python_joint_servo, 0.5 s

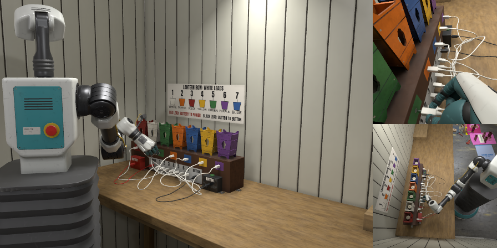R joints 43 4 55 -42 -101 156, 567 -421 124, 48 -48 -73, -83 -52 -21, 1, tips 14 35 124, 16 57 126, 7 45 63, -10 43 56, -22 42 51. Torso joints 415. Base. Camera -1166 -266 530, 97 -18 -14, -18 -98 0
arm.servo_j([0.751, 0.068, 0.966, -0.740, -1.757, 2.727])
arm.gripper.move(0.001)
arm.move_thumb(0.014, 0.035, 0.124)
arm.move_index(0.016, 0.057, 0.126)
arm.move_middle(0.007, 0.045, 0.063)
arm.move_ring(-0.010, 0.043, 0.056)
arm.move_little(-0.022, 0.042, 0.051)
torso.move(0.415)
base.move(0.000, 0.000, 0.000)

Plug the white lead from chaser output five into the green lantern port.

arm.servo_j([0.762, 0.077, 0.949, -0.733, -1.748, 2.726])
arm.gripper.move(0.000)
arm.move_thumb(0.017, 0.045, 0.121)
arm.move_index(0.017, 0.046, 0.122)
